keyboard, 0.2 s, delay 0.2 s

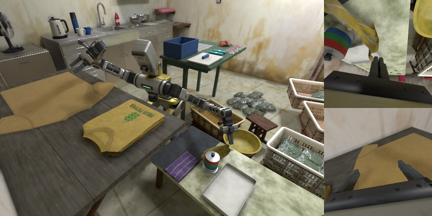R -544 362 978, -75 46 -48, -54 -1 84, 110. L 464 859 822, 16 82 -55, 98 -5 20, 3. Base. Camera 1003, -1 56 83, 100 2 0

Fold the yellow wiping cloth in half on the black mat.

L> a1 f12 w24 i4 q3 j2 z3
